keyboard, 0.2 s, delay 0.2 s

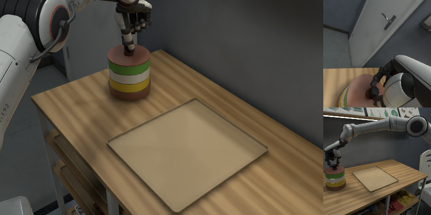R -96 563 1080, 3 100 0, 5 -1 100, 8, tips 7 44 177, 34 82 178, 8 63 108, -14 58 97, -31 57 87. Camera 1499, 2 61 79, 100 -3 0

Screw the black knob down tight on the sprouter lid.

> x8 thumb 3 0 0 index -4 0 0
